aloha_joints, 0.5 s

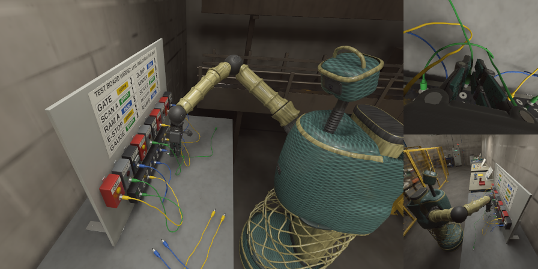R joints 126 30 54 103 -61 -62 59, 746 -58 116, 6 12 -99, 2 99 12, 12. Torso joints 486. Base. Camera 539 746 831, 6 -81 -58, -100 -10 2
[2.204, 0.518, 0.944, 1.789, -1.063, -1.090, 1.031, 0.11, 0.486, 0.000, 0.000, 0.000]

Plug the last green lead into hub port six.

[2.170, 0.499, 0.932, 1.744, -1.077, -1.067, 1.009, 0.06, 0.487, 0.000, 0.000, 0.000]
